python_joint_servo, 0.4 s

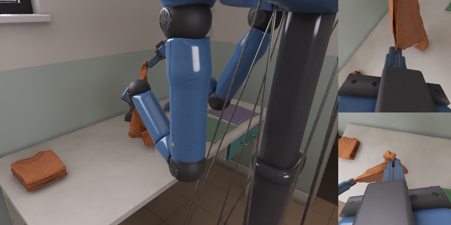R joints -3 16 134 15 -104 -10, 560 -135 1225, 68 29 -67, 39 -92 0, 3. L joints -16 -12 131 14 -65 -52, 484 46 1091, 71 -44 -55, -71 -50 -50, 3. Torso joints 790. Base. Camera -286 674 1484, 61 -68 -40, -74 -67 2
right.servo_j([-0.051, 0.287, 2.336, 0.262, -1.809, -0.177])
right.gripper.move(0.003)
left.servo_j([-0.283, -0.207, 2.288, 0.252, -1.129, -0.916])
left.gripper.move(0.003)
torso.move(0.790)
base.move(0.000, 0.000, 0.000)

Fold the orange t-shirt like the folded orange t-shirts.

right.servo_j([-0.053, 0.281, 2.362, 0.241, -1.807, -0.153])
right.gripper.move(0.000)
left.servo_j([-0.248, -0.091, 2.374, 0.154, -1.360, -0.994])
left.gripper.move(0.000)
